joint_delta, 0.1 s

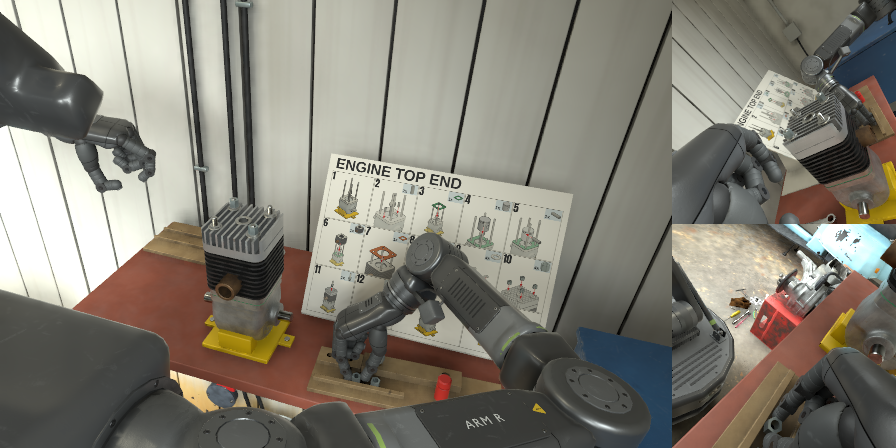R joints 81 54 -80 91 118 -82 -69, 439 -222 23, -17 -4 -98, -25 97 0, 3, tips 15 33 125, 16 58 126, 6 44 74, -10 40 66, -22 39 60. L joints 110 66 -84 108 131 -53 -36, 468 163 262, 11 -36 -93, -29 88 -38, 17, tips 17 -24 106, 17 -69 108, 6 -43 74, -10 -41 66, -22 -39 60. Torso joints 186. Base. Camera -108 -326 633, 82 23 -52, 30 -95 5

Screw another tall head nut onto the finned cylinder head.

R499499500497500499498497t501509497i501492496m500500497r500500497l501500498 L500500500500500500500501t500500500i500500500m500500500r500500500l500500500 B500500500
